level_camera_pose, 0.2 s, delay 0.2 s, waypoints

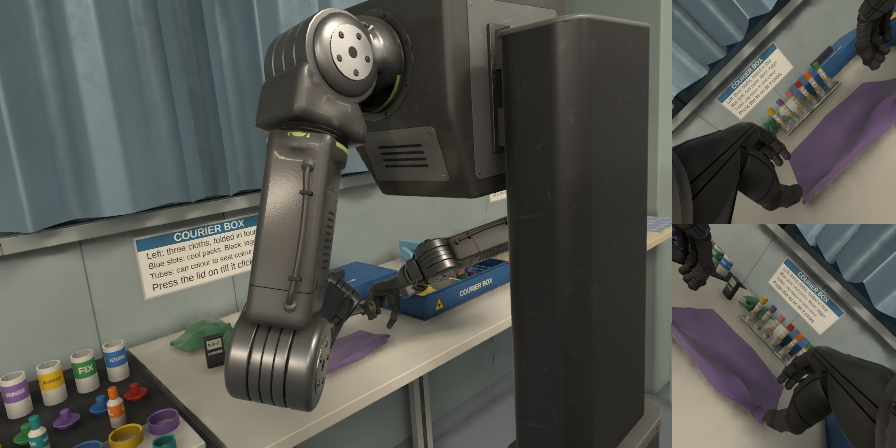R 56 409 1012, -20 96 18, -71 -27 65, 34, tips 12 16 104, 18 62 106, 3 63 106, -11 63 102, -23 64 91. L -96 406 883, -15 96 23, 52 28 -81, 32, tips 12 -17 104, 18 -62 105, 3 -62 105, -10 -62 102, -23 -64 92. Base. Camera 473, -2 19 98, 99 10 0
R514602503480596518429473565034t500500500i500500500m500500500r500500500l500500500 L476602471485596523552528419032t500500500i500500500m500500500r500500500l500500500 B500500500

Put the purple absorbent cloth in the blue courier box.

R510601504483598509412481545038t500498500i500502500m500502500r500502500l500502500 L467597464484596523552528419034t500501500m500501500r500501500l499501500
